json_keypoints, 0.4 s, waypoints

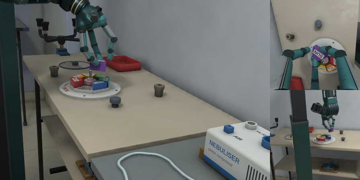R 171 249 122, 33 12 -94, -84 -41 -35, 35, tips 0 -25 153, 22 13 153, -24 14 153. Base. Camera 817 -460 338, -56 77 -31, 80 60 5
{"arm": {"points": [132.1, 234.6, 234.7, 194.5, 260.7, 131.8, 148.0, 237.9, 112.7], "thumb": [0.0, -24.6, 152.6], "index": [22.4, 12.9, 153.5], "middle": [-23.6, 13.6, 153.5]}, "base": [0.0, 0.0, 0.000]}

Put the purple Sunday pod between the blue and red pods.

{"arm": {"points": [97.0, 211.0, 201.3, 151.5, 235.6, 95.4, 117.2, 219.9, 81.7], "thumb": [0.0, -24.4, 153.0], "index": [17.3, 9.9, 150.4], "middle": [-16.6, 9.6, 150.4]}}
